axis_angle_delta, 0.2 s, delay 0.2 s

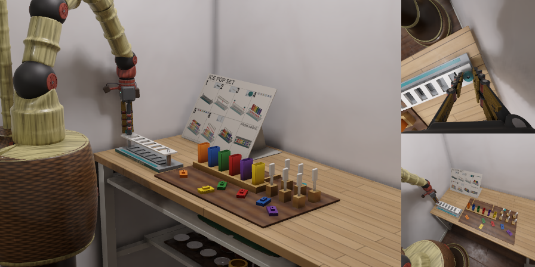R 455 415 92, 0 0 -100, 17 99 0, 25. Base. Camera -292 -1901 767, 40 87 -28, 91 -42 0

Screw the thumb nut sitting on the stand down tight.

position: 0.2 0.0 0.0; rotation: -0.72 0.66 0.22 0.1; gripper: 4.0
